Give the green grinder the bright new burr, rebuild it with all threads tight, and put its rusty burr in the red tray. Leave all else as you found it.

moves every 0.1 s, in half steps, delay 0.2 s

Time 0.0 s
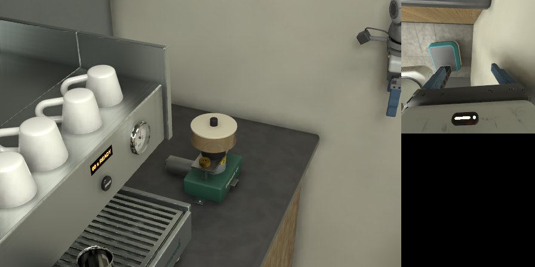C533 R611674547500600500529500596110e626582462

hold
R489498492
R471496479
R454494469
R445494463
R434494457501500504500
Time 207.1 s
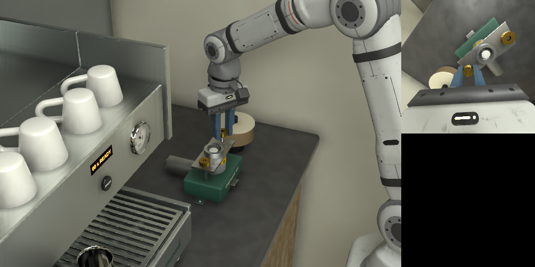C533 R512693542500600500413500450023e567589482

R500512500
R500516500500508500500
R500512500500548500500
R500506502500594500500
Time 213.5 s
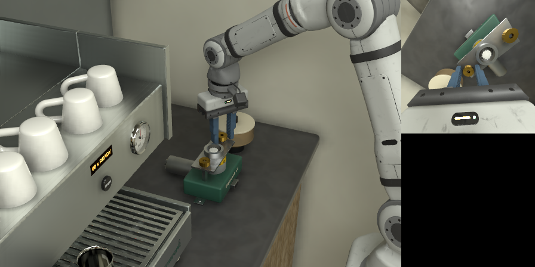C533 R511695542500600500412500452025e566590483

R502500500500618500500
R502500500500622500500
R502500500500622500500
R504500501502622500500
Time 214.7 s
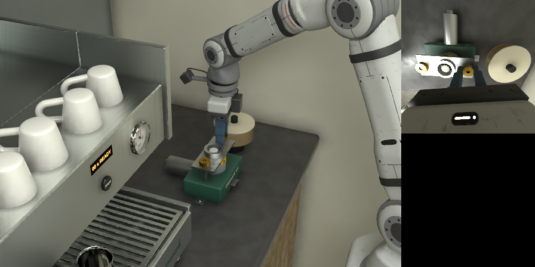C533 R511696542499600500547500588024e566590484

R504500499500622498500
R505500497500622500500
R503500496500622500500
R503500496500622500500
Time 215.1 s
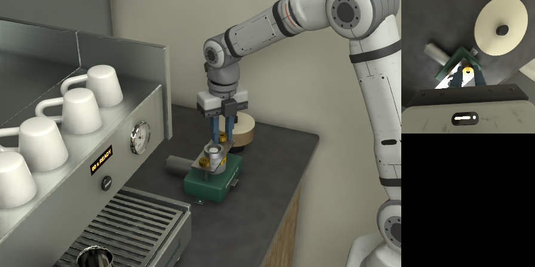C533 R511696542499600500598501518024e566590484

R503500496500622500500
R503500496500622500500
R503500496500622500500
R500500498500622500500
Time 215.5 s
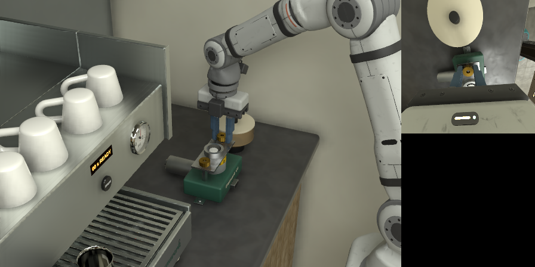C533 R512696542500600500576501434024e566590484

R500500498500622500500
R500500498500622500500
R500500498500622500500
R500500498500614500500
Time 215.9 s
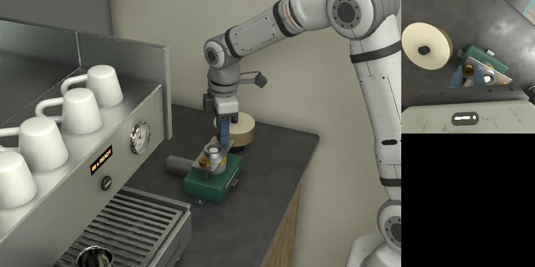C533 R512696542500600500495500400024e566590484

R500500500500572500500
hold
hold
hold
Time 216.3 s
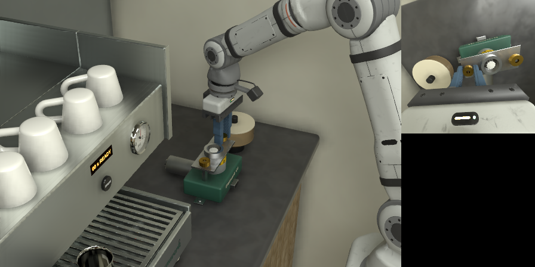C533 R512696542500600500444500417024e566590484

R502500500500494500510
R500500500500482500500
R500500500500444500500
R500500500500404500500
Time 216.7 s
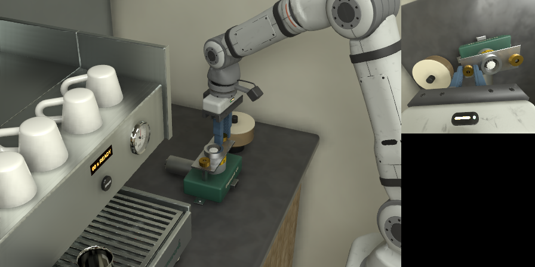C533 R512696542500600500449500414030e566590484

R500500500500384500500
R500500500500382500500
R502500500500382500500
R500500500500380500500
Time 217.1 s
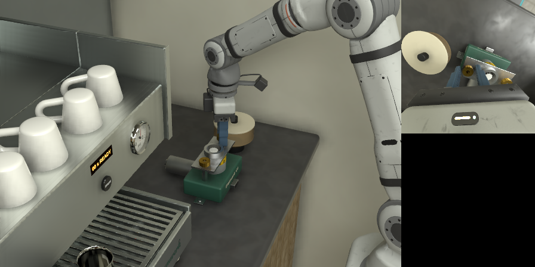C533 R512696542500600500525500403034e566590484

R500498500500380500500
R500498500498382500500
R500500500498382500500
R500500500500382500500
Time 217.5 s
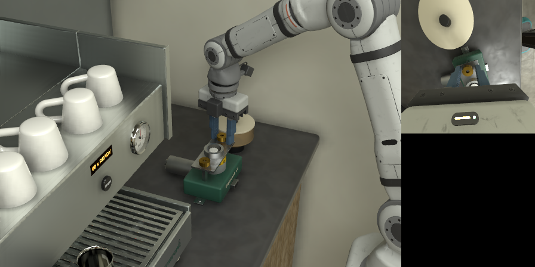C533 R512696542500600500591500458034e566590484

R500500500500382500500
R500500498500380500500
R500500500500380500500
R500500500500382500500
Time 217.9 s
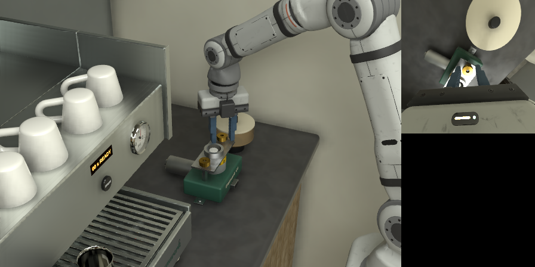C533 R512696542500600500590500543034e566590484

R502498500500382500500
R502500500500382500500
R500500500500382500500
R500500500500380498500
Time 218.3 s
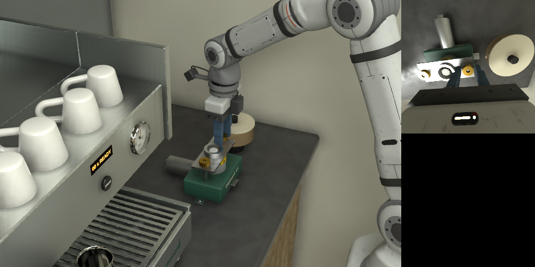C533 R512696542500600500535500594034e566590484

R500500500500380498500
R500500500500382500500
R500500500500382500500
R500498500500382500500
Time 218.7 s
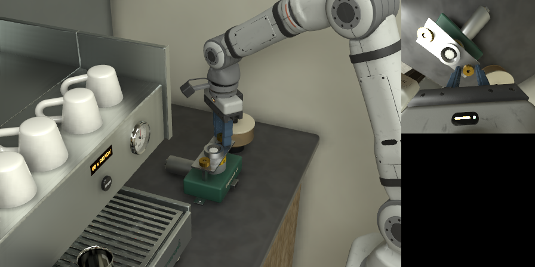C533 R512696542500600500441500581034e566590484

R500498500498380500500
R500500500498380500500
R500500500500382500500
R500500500500388500480
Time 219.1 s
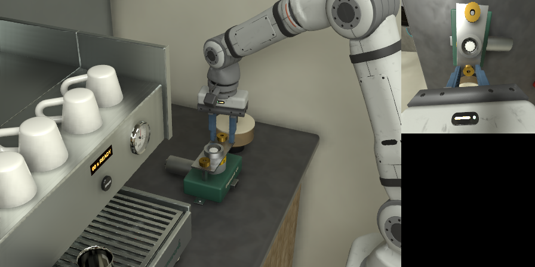C533 R512696542500600500401500516034e566590484

R500500498500424500500
R500500500500472500500
R502500500500538500500
R502500500500592500500
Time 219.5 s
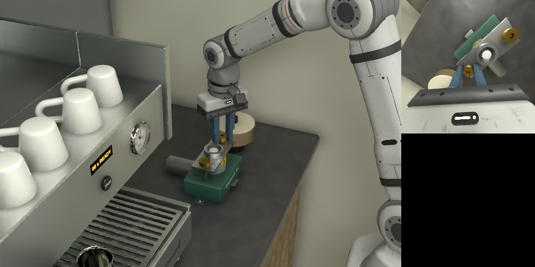C533 R511696542500600500412500452025e566590484

R502500500500618500500
R502500500502622500500
R502500500502622500500
R502500500500624500500
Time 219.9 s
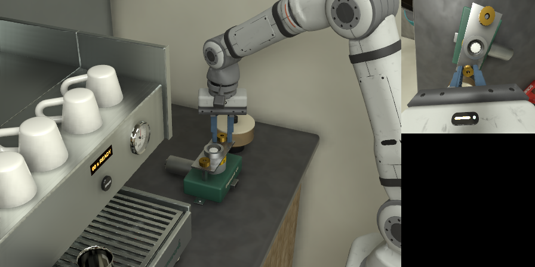C533 R511696542500600500404500526024e566590484

R504500501500624500500
R504500501500622500500
R504500501500622500500
R504500499500624500500
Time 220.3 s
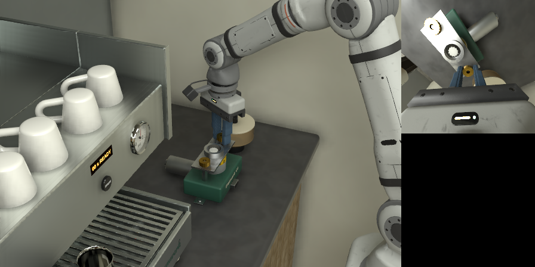C533 R511696542500600500450500587024e566590484

R504500499500624500500
R504500499500622498500
R504500499500622498500
R504500499500624500500
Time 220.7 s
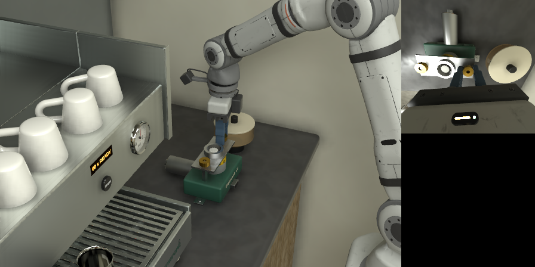C533 R511696542500600500547500588024e566590484

R504500499500624500500
R504500499500622498500
R503500496500622498500
R503500496500624500500
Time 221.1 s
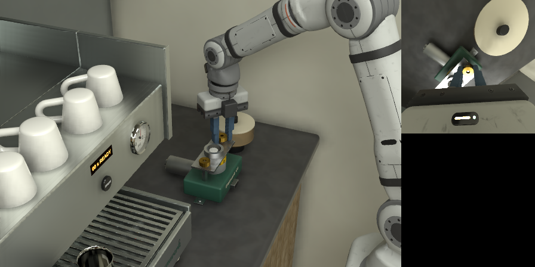C533 R511696542500600500598500518024e566590484

R503500496500624500500
R502500498500622500500
R502500498500622500500
R502500498500622500500
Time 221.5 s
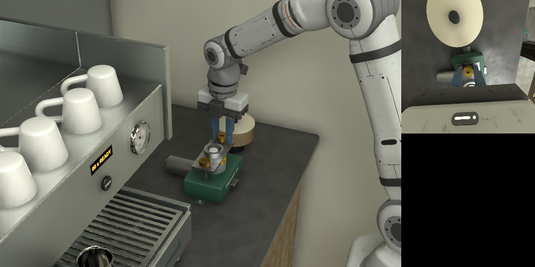C533 R511696542500600500582500443024e566590484

R502500498500622500500
R500500498500622500500
R500500498500622500500
R500500498500614500500
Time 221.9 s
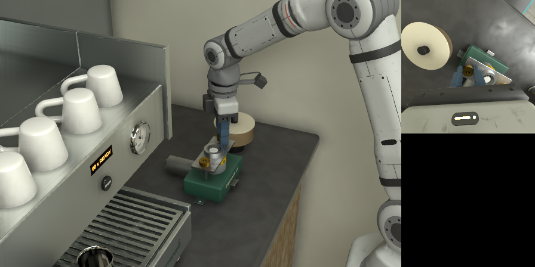C533 R512696542500600500507500400024e566590484

R502498500500572500500
R502498500500526500500
hold
hold
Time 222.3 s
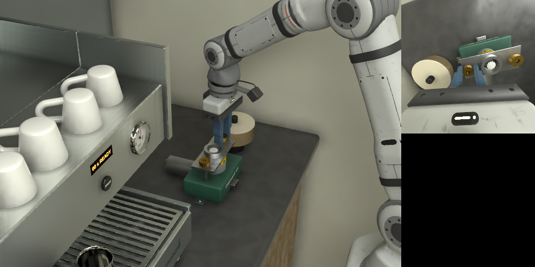C533 R512696542500600500445500417024e566590484

R502498500500494500510
R502498500500482500500
R502498500500442500500
R500500500500402500500
R498500500500384500500
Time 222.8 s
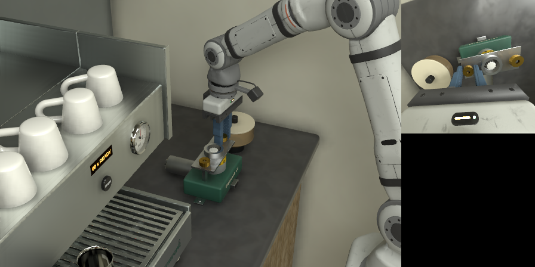C533 R512696542500600500454500411034e566590484

R500500500500382500500
R500500500500382500500
R500500500500382500500
R500500500500382500500
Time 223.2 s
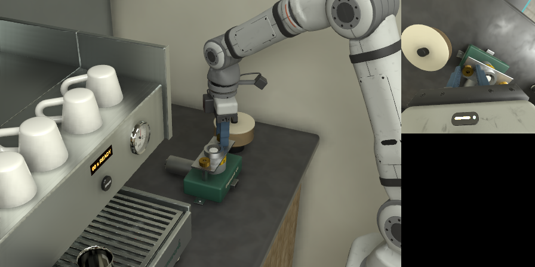C533 R512696542500600500535500406034e566590484

R500498500500380500500
R500498500498380500500
R500500500498382500500
R500502500500382500500
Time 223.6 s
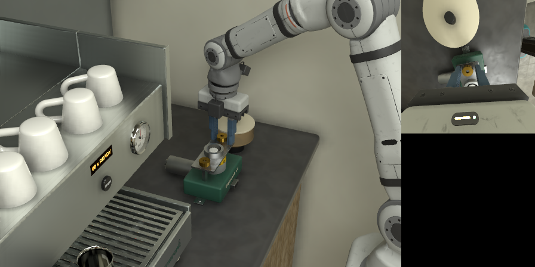C533 R512696542500600500595500468034e566590484

R502500500500382500500
R500498498500382500500
R500500500500380500500
R500500500500380500500
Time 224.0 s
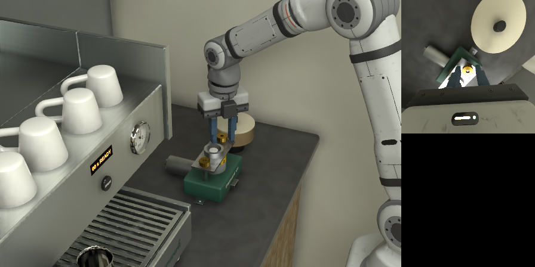C533 R512696542500600500590500543034e566590484

R500500500500382500500
R500500500500382500500
R500500500500382500500
R500498500500382500500
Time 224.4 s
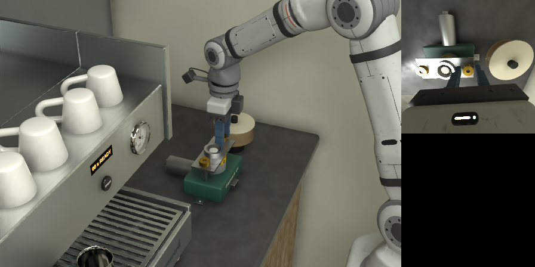C533 R512696542500600500514500599034e566590484

R500498500500380500500
R502500500500380500500
R500500500500382500500
R500500500500382500500
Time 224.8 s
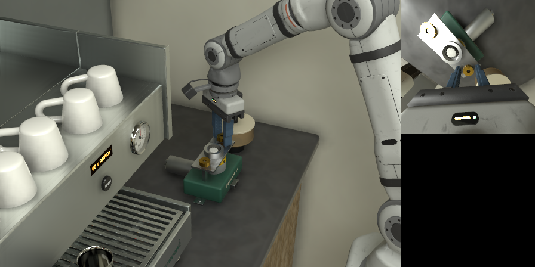C533 R512696542500600500432500574034e566590484

R500500500500380500500
R500500500500380500500
R500500500500388500480
R500498500500426500500
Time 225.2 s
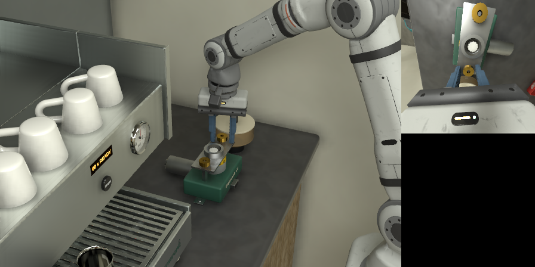C533 R512696542500600500400500494034e566590484

hold
R500500500500538500500
R502500500500592500500
R502500500500616500500
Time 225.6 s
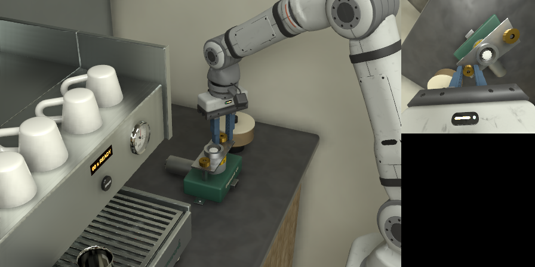C533 R511696542500600500412500453024e566590484

R502500500500622500500
R502500500500622500500
R502500500500622500500
R504500501500622500500
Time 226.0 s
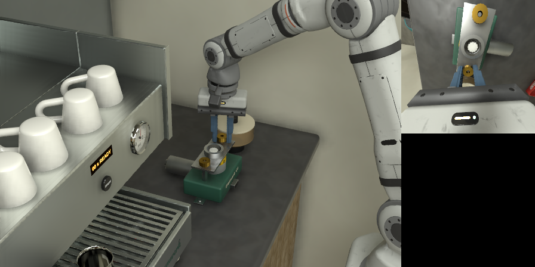C533 R511696542500600500407500537023e566590484

R504500501500622498500
R504500501500622498500
R504500499500622498500
R504500499500622498500
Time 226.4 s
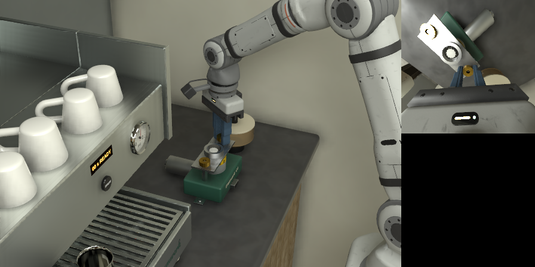C533 R511696542500600500471500596023e566590484

R504500499500622498500
R504500499500622498500
R504500499500622498500
R504500499500622498500
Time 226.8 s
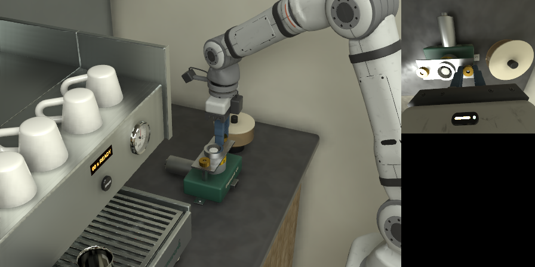C533 R511696542499600500557501582023e566590484

R504500499500622498500
R502500498500622498500
R502500498500622498500
R502500498500622500500
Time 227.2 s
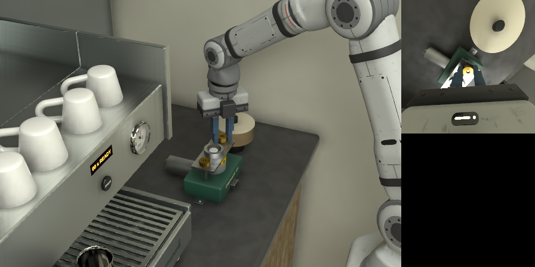C533 R511696542499600500598501518023e566590484

R502500498500622500500
R502500498500622500500
R502500498500622500500
R502500498500620500500
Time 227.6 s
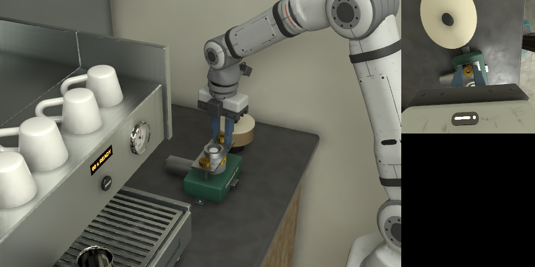C533 R511696542500600500567500426023e566590484

R502500498500620500500
R502500498500622500500
R502500498500614500500
R502500500500572500500
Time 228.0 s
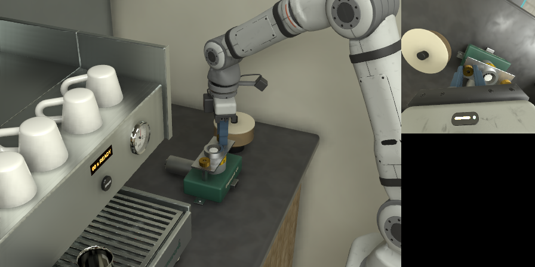C533 R512696542500600500496500400023e566590484

hold
R502500500
hold
R502500500500498500511
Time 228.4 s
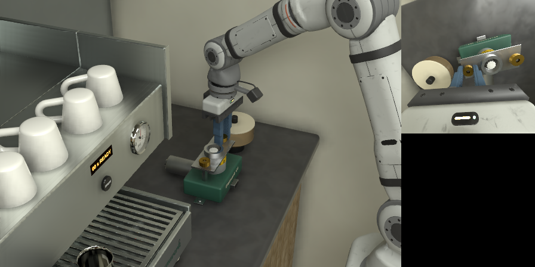C533 R511696542500600500444500417023e566590484

R502500500500494500500
R502500500500482500500
R502500500500444500500
R502500500500406500500
R502500500500388500500
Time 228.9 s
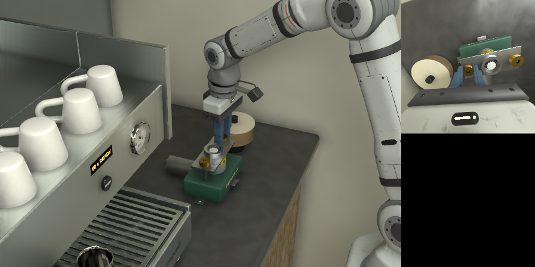C533 R512696542500600500453500412023e566590484

R500500500500384500500
R500500500500386500500
R500500500500386500500
R500500500500386500500
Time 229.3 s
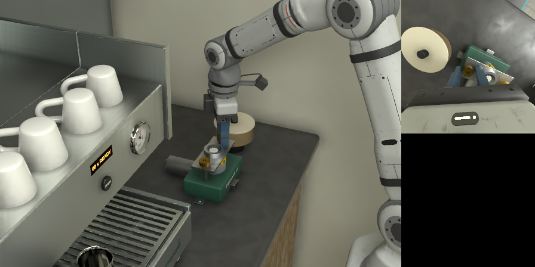C533 R512696542500600500532500405034e566590484

R500500500500386500500
R500500500500386500500
R500498500500388500500
R500498500500388500500
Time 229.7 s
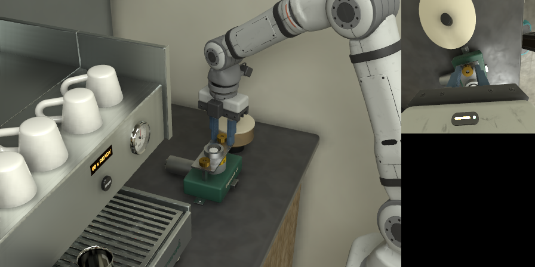C533 R512696542500600500592500461034e566590484

R500500500500386500500
R500500500500386498500
R500500500500394498481
R500500498500428500500
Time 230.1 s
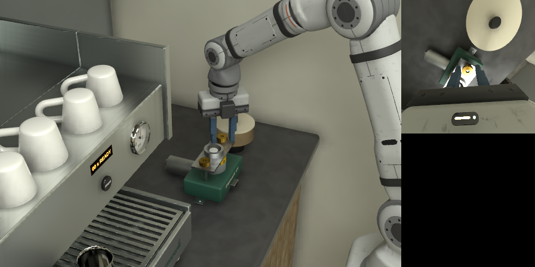C533 R512696542500600500591500542034e566590484

hold
R500500500500536500500
R500500500500590500500
R500500502500614500500
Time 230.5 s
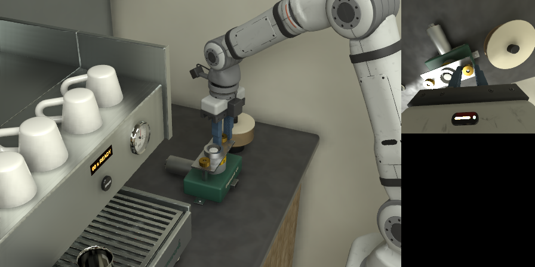C533 R512696542500600500568500574025e566590484

R502500502500618500500
R502500502500618500500
R502500502500618500500
R504500503500618500500
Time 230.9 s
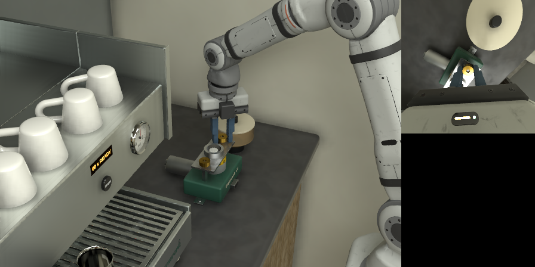C533 R511696542500600500600500500025e566590484

R504500503500618500500
R504500503500618500500
R504500501502618500500
R506500501502618500500
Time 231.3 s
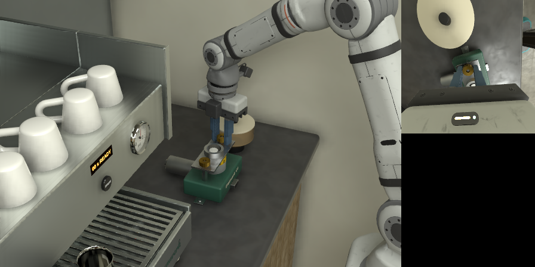C533 R511696542500600500564500424025e566590484

R506498501500618500500
R506498499500618498500
R506498499500610498500
R500500498500570500500
